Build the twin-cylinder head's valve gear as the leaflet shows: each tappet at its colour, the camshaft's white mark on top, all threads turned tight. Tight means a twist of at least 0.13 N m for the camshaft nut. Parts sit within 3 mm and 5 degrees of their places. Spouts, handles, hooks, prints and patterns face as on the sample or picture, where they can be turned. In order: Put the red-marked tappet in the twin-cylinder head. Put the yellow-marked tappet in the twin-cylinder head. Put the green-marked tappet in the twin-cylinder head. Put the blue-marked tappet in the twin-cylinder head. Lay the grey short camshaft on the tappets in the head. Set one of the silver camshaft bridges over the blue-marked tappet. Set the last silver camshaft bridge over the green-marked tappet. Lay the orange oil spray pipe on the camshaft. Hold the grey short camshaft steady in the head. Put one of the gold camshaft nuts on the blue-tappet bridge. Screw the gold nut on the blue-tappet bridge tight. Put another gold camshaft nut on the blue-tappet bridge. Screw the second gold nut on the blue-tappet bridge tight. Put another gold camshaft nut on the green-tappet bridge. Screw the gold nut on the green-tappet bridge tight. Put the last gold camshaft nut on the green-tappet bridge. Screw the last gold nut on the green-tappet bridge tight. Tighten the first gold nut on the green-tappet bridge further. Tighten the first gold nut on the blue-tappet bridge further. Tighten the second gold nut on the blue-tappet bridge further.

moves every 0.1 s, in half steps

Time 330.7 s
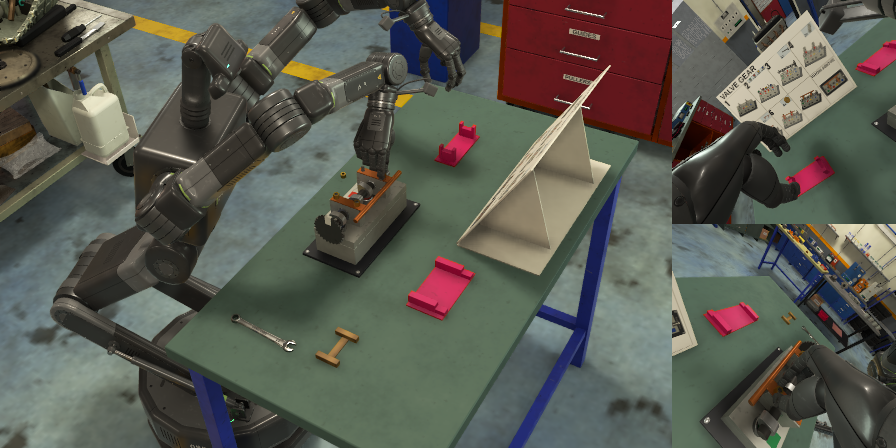C542 R500782610500600499466500406001t515535624i516559625m507545563r490543556l478541551e450726583 L536764670500600500418500558046t514484625i524424625m506423625r490460566l479461559e466744736

Rt502503499m500499503r500499503l501499502
Rt502504499i501495499m500499503
R498498498
R498498498500492500500t501503499i500498499m500501500
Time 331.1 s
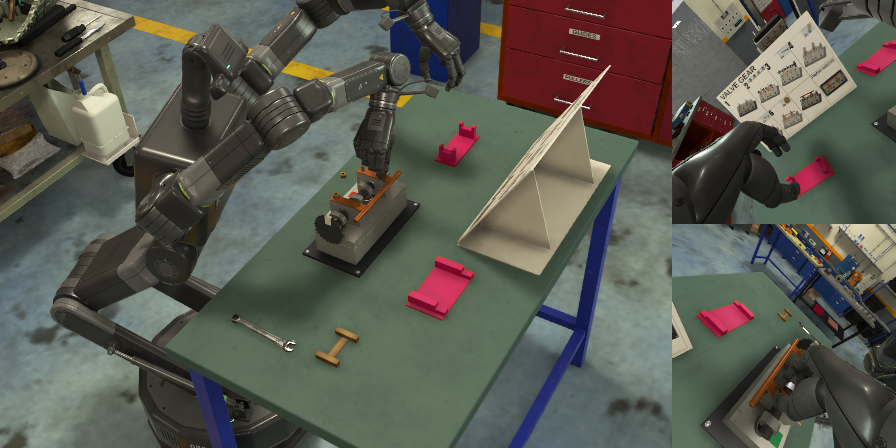C542 R500782610500600500463500407001t515535624i516558625m507544566r490542559l479540553e450726584 L536764669500600500418500558046t514484625i524424625m506423625r490460566l479461559e466744736

R498498498500480500500t499500500i500501500m500501499r500501499l500501499e503500488
R498498498502458500500t500499500i500501500e507504464
R496498498502428502500t500498500i500502500m500500499e516516435
R496498498500408500500t500498500i499503500e517524419
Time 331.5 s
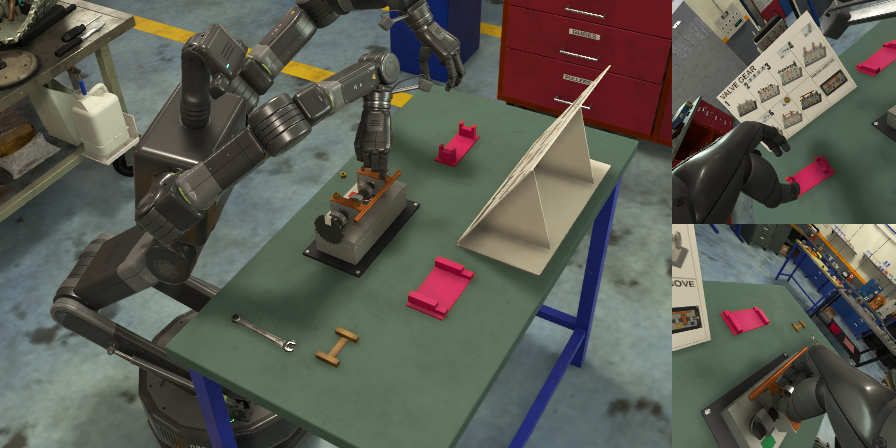C542 R500782610499600500493500400004t515533624i516560625m507545565r490542558l478541552e451726576 L536764669500600500418500558046t514484625i524424625m506423625r490460566l479461559e466744736

R498496498500396498500t500497500e493498421
R498498498500394498500e472478427
R496496500500392500500i500501500
R496498500500392502500m500499503r500499502l500499502
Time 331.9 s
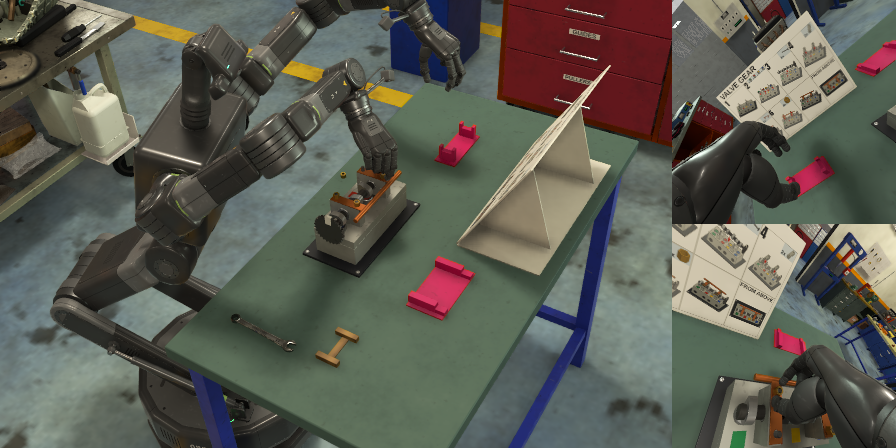C542 R500782610500600500564500424008t515530624i515562625m507545565r490542558l478541552e448725559 L536764669500600500418500558046t514484625i524424625m506423625r490460566l479461559e466744736

R498498498502392500500i500501500m500498504r500498504l500498503
R500500498502394500500m500500503r500500504l500499502
R498498498500392500500m500500502r500500504l500500502
R498498498500400500500m500500502l500500502
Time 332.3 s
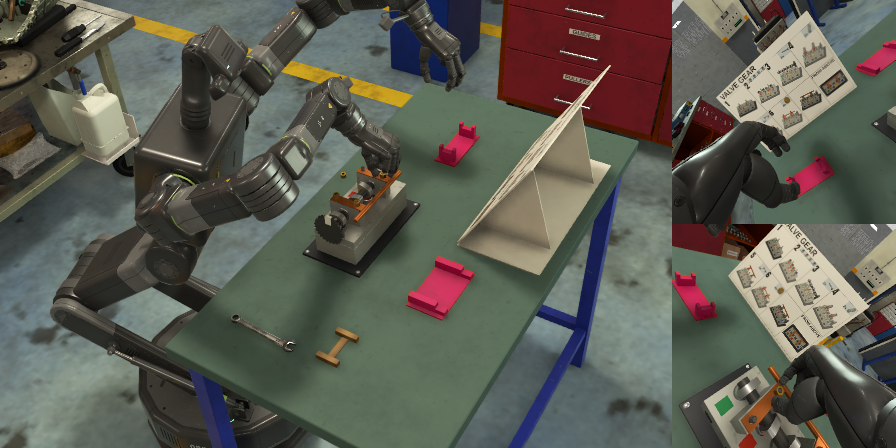C542 R500782610500600500600500493008t515530624i515564625m507544568r490542562l478540555e445733538 L536764669500600500418500558046t514484625i524424625m506423625r490460566l479461559e466744736

R498498498502416500500r500500502e491552439
R498498498502442500500m499500502r500500502l500500502
R498498498500474500500m499500502
R496500500500492500500m500500502r500499501l501500502
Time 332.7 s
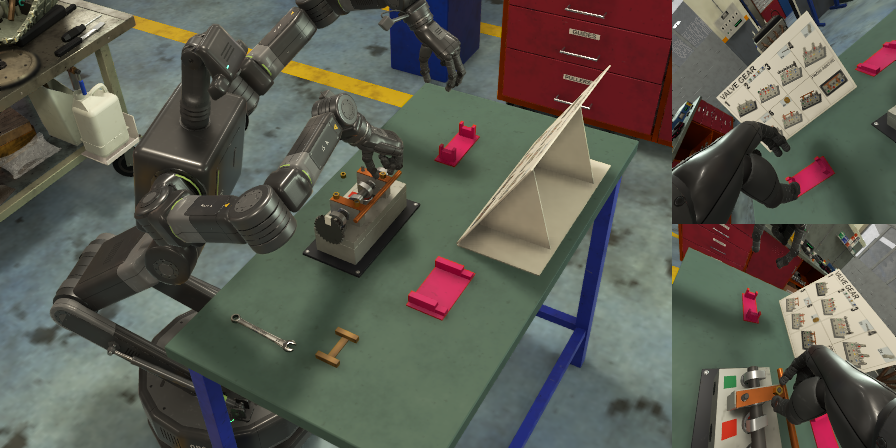C542 R500782610500600500593500536008t515530624i515564625m506543571r490541565l478540558e444741529 L536764669500600500418500558046t514484625i524424625m506423625r490460566l479461559e466744736

Rm500500502r500499501
R498498498m500500502
Rm500500502l500499501
R498498498500502500500t500505500i500495500m500501502
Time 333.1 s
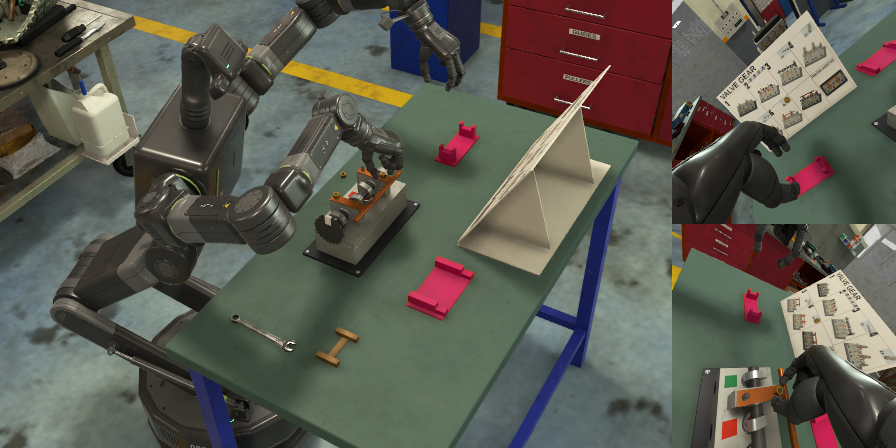C542 R500782610500600500593500536008t515530624i515564625m506543573r490540566l479540559e444741529 L536764669500600500418500558046t514484625i524424625m506423625r490460566l479461559e466744736

R496498498500504500500
R496498500500506500500t500502500i500497500
R498498500500508500500t500505499i501495499
R498500500500514500500t501510497i502491497m500500497r500500497l501501498
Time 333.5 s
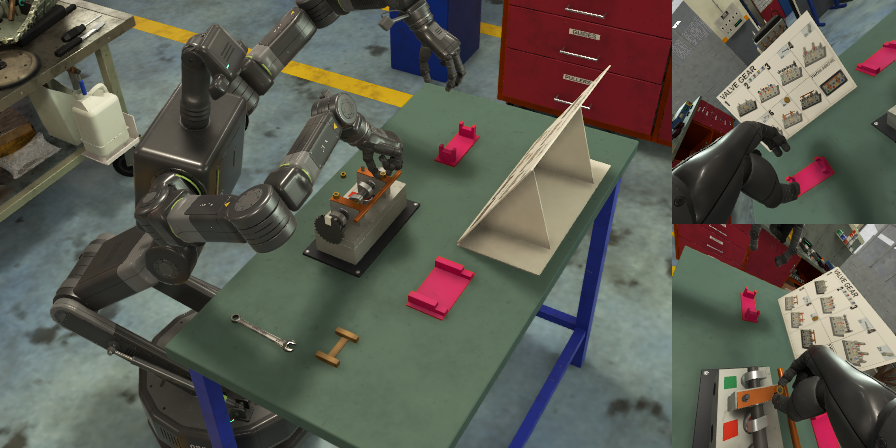C542 R500782610500600500595500533003t515534624i516559625m506544574r490540566l478539560e444740529 L536764669500600500418500558046t514484625i524424625m506423625r490460566l479461559e466744736

R498498498500524500500t501515495i502486495
R496498500500540500500t501513495i502488495m500500497r500500497l501501497
R496498500500560500500t501513496i502488496m500500497r500500497e504460543
R496498500500580500500m500500497r500500497l500500498
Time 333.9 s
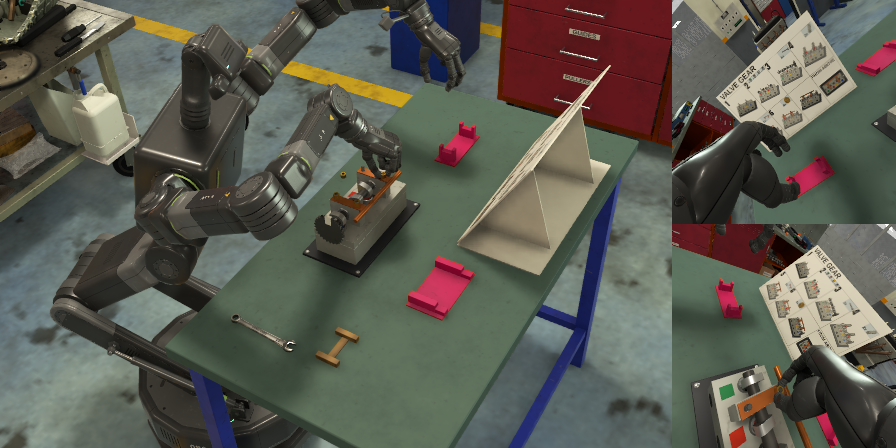C542 R500782610499600501600501504000t513536624i516558625m506544571r490540562l479540557e444735535 L536764669500600500418500558046t514484625i524424625m506423625r490460566l479461559e466744736

R496498498498598500500t504513496m500500497r500500497l500500498
R498498498498608500500m500500497r500500497l500500498e520458598
R498498498500612498500t506511497i501490496m500500497l500501498
R496498498500612498500t506509497i500492497m500500497r500501497l500501498e521482604
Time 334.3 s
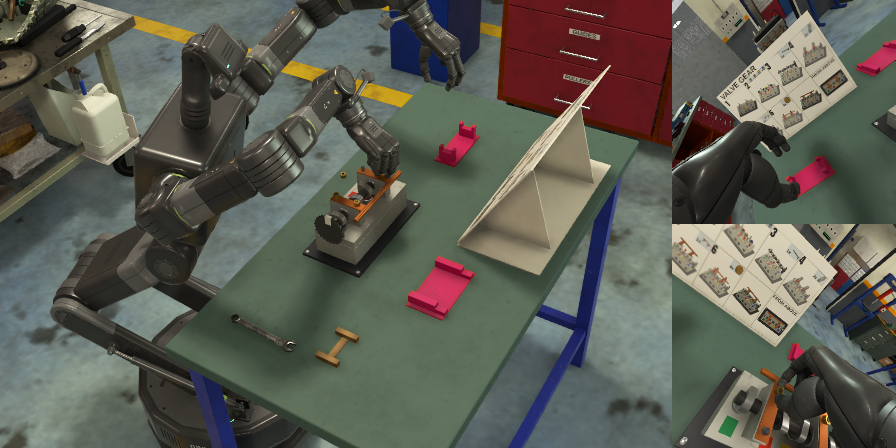C542 R500782610500600501576500434000t512536624i517557625m506544567r490540559l479540554e448727554 L536764670500600500418500558046t514484625i524424625m506423625r490460566l479461559e466744736

R496498498500610500500t506508498i500493498m500500497l500501498
R498496500500612500500t507508498i500494498m500500497l500501498e533524585
R500498502500612500500t507510497i501493497m500501498r499501499e520514588
R502500500498604500500t507509498i501494498e498492594
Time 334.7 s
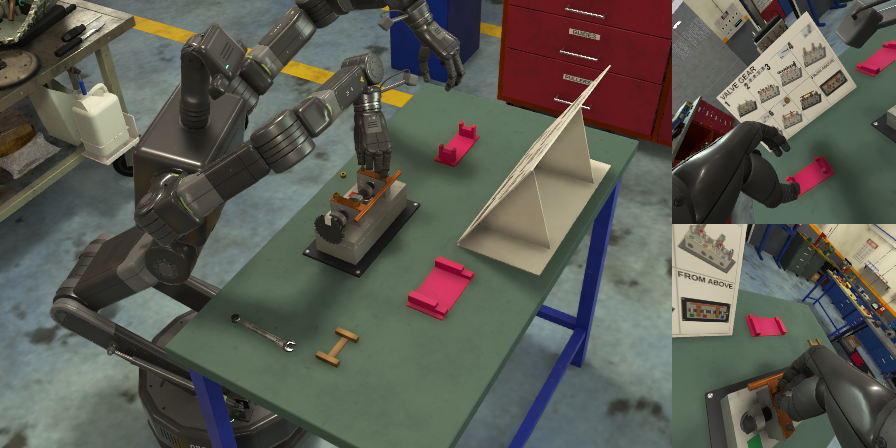C542 R499782610500600500505500400001t513535624i516558625m507545563r490541557l478542552e452728572 L536764669500600500418500558046t514484625i524424625m506423625r490460566l479461559e466744736

R500498498498588500500t506508498i501494498r499502499e484482589
R498496498500560498500t504512496i501491497e486490563
R498496498502528498500i501490497
hold
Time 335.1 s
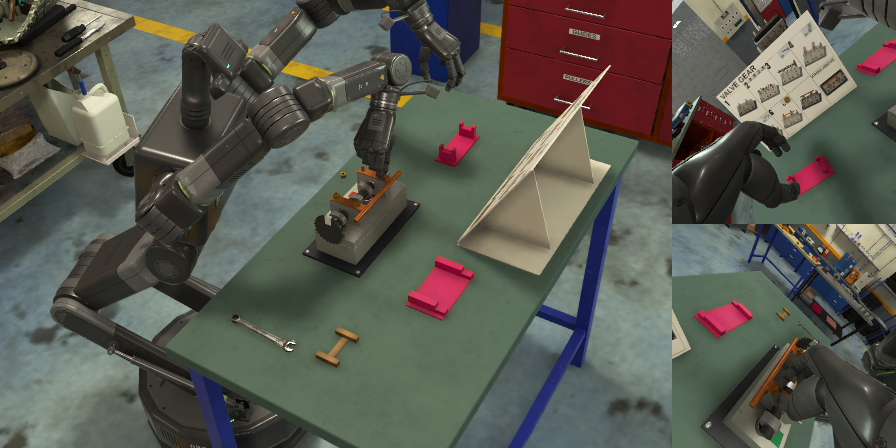C542 R500782610500600499460500408001t514535624i516558625m507545563r490543556l478542551e450725585 L536764669500600500418500558046t514484625i524424625m506423625r490460566l479461559e466744736

hold
hold
Rt505511497i501491497 Li499498501m500501500
Rt506511497 Lt500506501i498491502m500510497
Lt500516501i495481501m499527478
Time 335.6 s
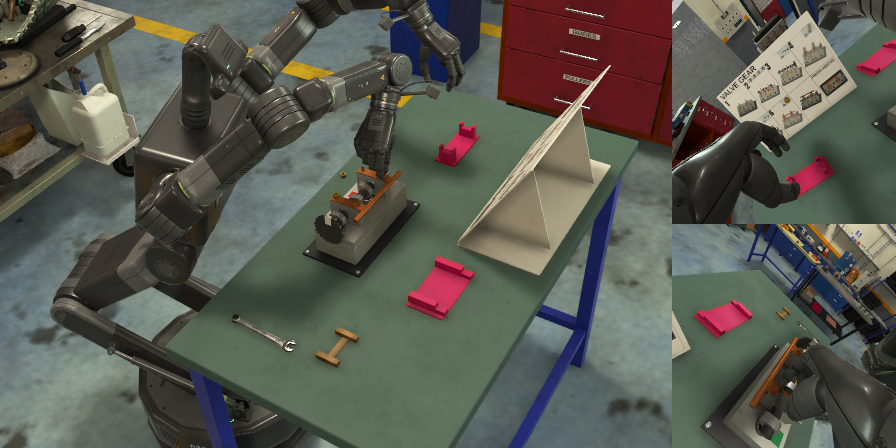C542 R500782610500600500460500408001t514535624i516558625m507545563r490543556l478542551e450725585 L536764669500600500418500558047t514485625i523420626m506426624r490460566l479461559e466744736

Lt501524499i495478499m499529463
Lt501522497i494481496m500520458
Lm501508476
Lm501503490
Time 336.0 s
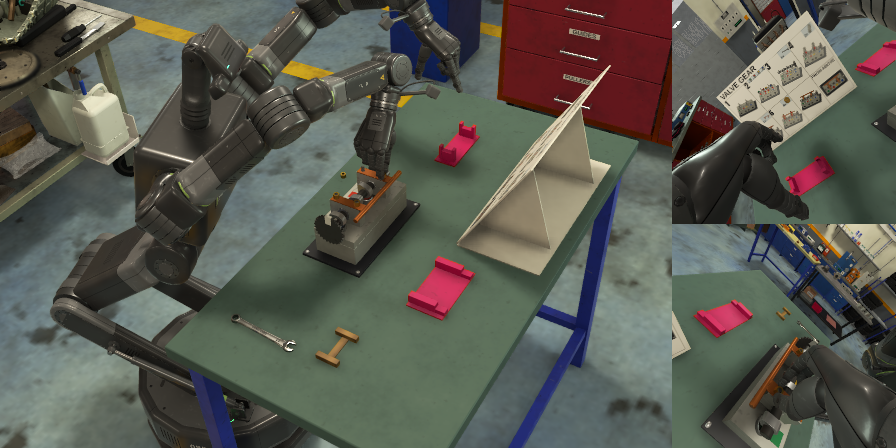C542 R500782610500600500460500408001t514535624i516558625m507545563r490543556l478542551e450725585 L536764669500600500418500558068t515510623i516398625m505456580r490460566l479461559e466744736

Lm501501494
hold
Rt506510497i501492498
Rt506509497i501494498
Rt505508498
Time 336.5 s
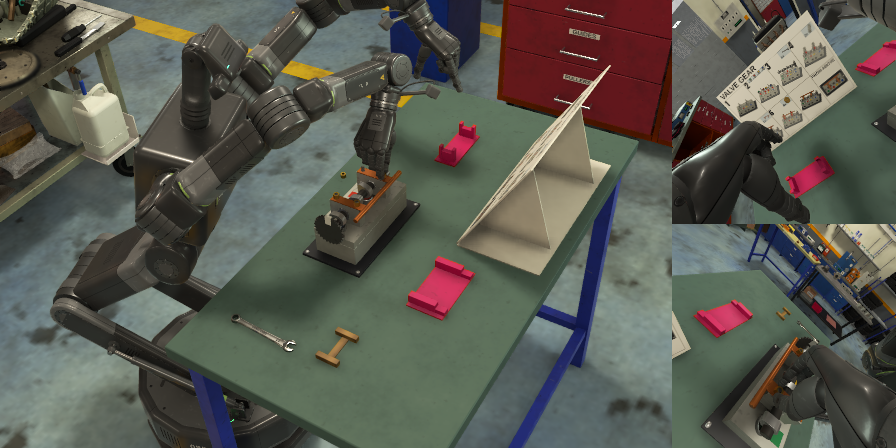C542 R500782610500600500460500408002t516535624i516559625m507545563r490543556l478542551e450725585 L536764669500600500418500558070t515512623i516399625m506457574r490460566l479461559e466744736

Rt504506498i501495498m500500501
Rr500500501l501499501
Rt502508498i500494498
hold
Rt501506499i500496499m500499501
Rt501507498
Rr500499501
Rt501506498m500500501l500500501
hold
Rt501505499m500500502r500500501
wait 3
Ri500497499l501500501
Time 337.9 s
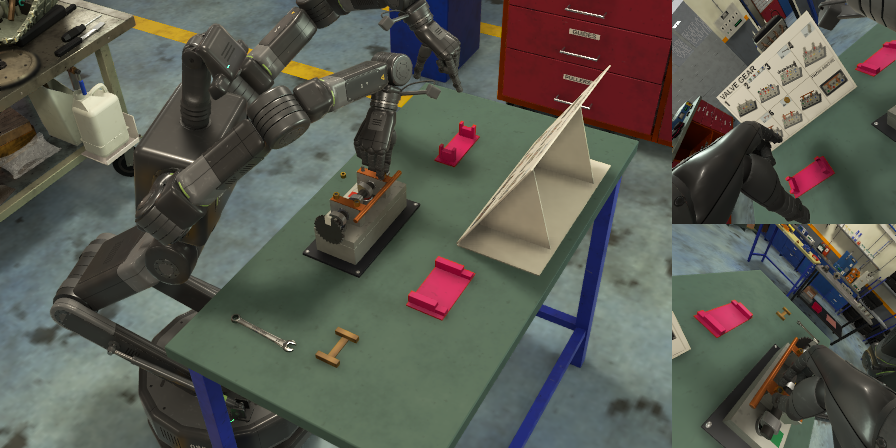C542 R500782610500600500460500408002t516534625i516559625m507544566r490542559l479541554e450725585 L536764669500600500418500558070t515512623i516399625m506457574r490460566l479461559e466744736

Rr500500501
Rm500500501
Rl500499501
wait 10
Rt500505498m500500501r500500501
hold
hold
Rt501506499i501495499
Rt501507498m500500499r500500499l501501499
Rm500500498r500500498
Rt500506498
Rl500500499
Rt500505499i500496499
hold
Rm500500501r500500501l500500501
